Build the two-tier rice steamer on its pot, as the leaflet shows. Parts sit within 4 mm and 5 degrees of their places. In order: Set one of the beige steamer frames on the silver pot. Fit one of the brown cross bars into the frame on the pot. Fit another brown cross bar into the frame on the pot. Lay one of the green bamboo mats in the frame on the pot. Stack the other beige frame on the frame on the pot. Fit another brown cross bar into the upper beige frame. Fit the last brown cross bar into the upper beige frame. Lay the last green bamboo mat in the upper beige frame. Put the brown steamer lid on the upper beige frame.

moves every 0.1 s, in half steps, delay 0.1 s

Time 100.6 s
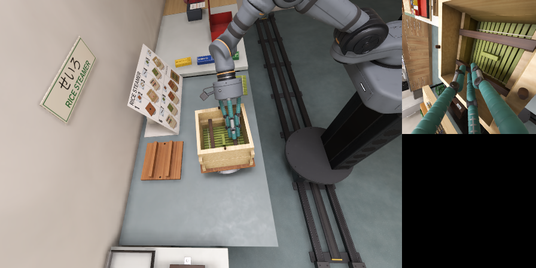C558 R508657333506573432417541537017e546562382

hold
hold
hold
hold
hold
R500486500500500500504
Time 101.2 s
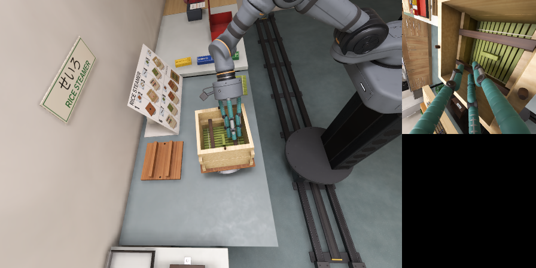C558 R508657333507573432417542537027e545562382

R500468500
R501438501
R501416501
R502408504500502500500
R502416510500504500500
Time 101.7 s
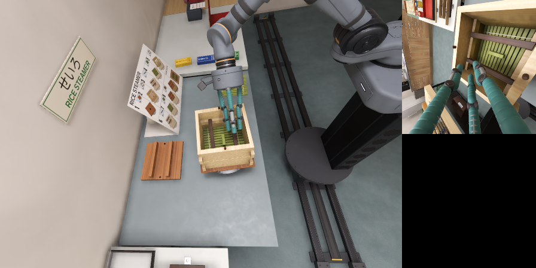C558 R508640333506574432417541538031e553553383

R501438528499512501500
R501462548499520501500
R502482571500530500500
R503494585500536500500
R504502589499536501500
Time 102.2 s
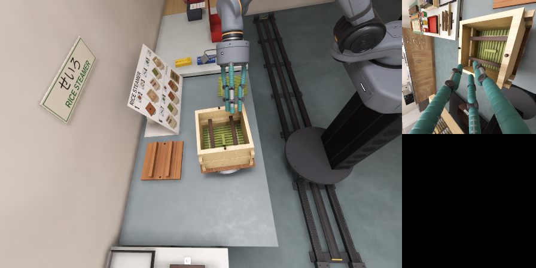C558 R508630348490573433427540555031e565543390

R504504589501536501500
R501504589501538501500
R503506588501538501500
R504514589503538500500
R504524592503538500500
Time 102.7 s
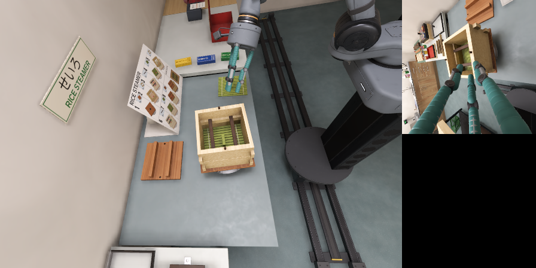C558 R509632372466573441450539578031e575539398

R503540590503536500500
R503556588503536500500
R504568586503536500500
R505572588504538501500
R505572588504538501500
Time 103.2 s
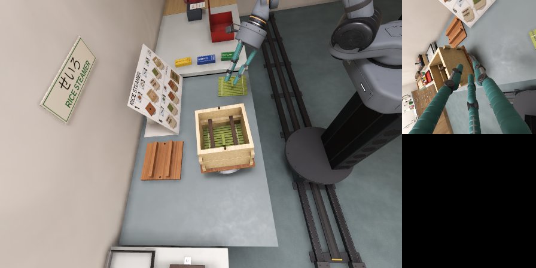C558 R509647396447574457479537590031e574542408

R505572585503536500500
R505574585503536500500
R505574588506536500500
R504572586506536500500
R504570586503538500500
